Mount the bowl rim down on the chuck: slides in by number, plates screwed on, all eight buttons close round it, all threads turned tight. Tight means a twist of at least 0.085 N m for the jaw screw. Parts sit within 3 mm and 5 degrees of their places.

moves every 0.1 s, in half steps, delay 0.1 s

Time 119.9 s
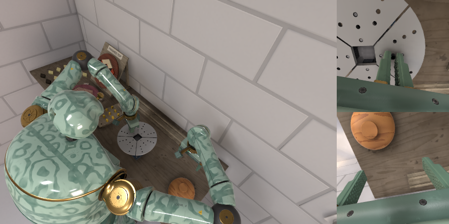C549 R546706352500600500428500569099e557653280 L473721402500600500459500591009e417637437

L500500500500608500500
L500500500500608500500
L500500500500608500500
L500500500500608500500
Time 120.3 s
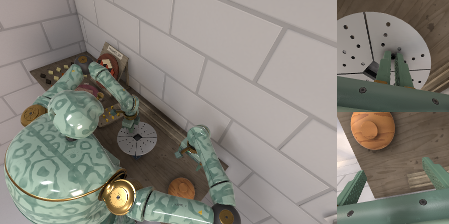C549 R546706352500600500428500569099e557653280 L473721402500600499538501593009e415646441

L500500500500608500500
L500500500500610500500e497548510
L502500499500608500500
L502500499500608500500
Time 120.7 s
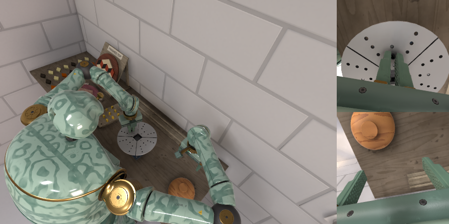C549 R546706352500600500428500569099e557653280 L472721402500600499593500536009e414655444

L500500500499608498500
L500500500499610498500
L500500500500610500500
L502500499502608499500
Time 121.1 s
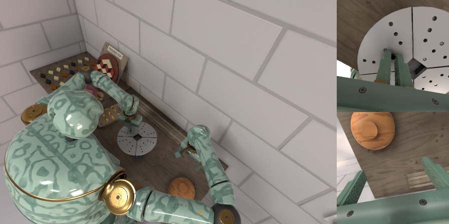C549 R546706352500600500428500569099e557653280 L472721402500600499590500457009e414664445

L502500499500608500500e502546499
L502500499499608498500
L502500499499608498500
L502500499499608498500
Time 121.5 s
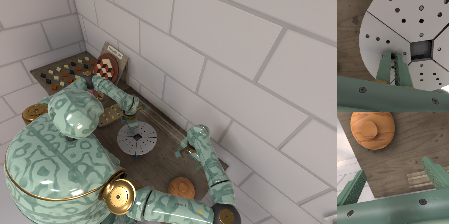C549 R546706352500600500428500569099e557653280 L472721402500600499530499405009e414673445

L502500499500608500500
L502500499502610499500e504544489
L502500499500610497500
L502500499499608498500
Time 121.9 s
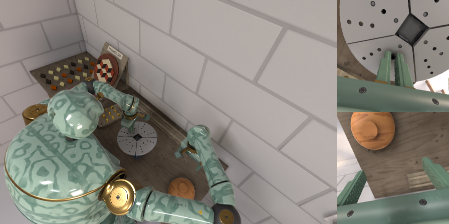C549 R546706352500600500428500569099e557653280 L472721403500600500451500413009e415681443

L502500499500608500500
L502498499500604500500e509540485
L502498499500586500500
L502498499500560500500
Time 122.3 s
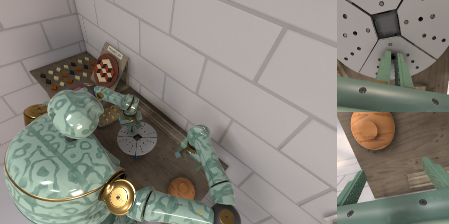C549 R546706352500600500428500569099e557653280 L472721403500600500404500472009e416690441

L502498499500532497500
hold
hold
L502498499500484500510
